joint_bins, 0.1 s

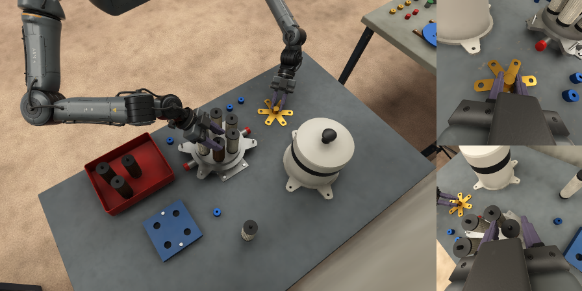R joints 39 39 -52 106 -46 -34 72, 553 -73 189, 53 48 -70, 67 -74 0, 50. L joints 16 48 -37 77 -39 14 26, 516 266 30, 44 -69 -57, -84 -54 0, 25. Torso joints 484. Base. Camera 913 -360 994, -38 30 -88, 63 78 -1

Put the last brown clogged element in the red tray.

126 127 127 125 133 129 123 137 128 128 128 128 128 128 128 0 128 128 128 128
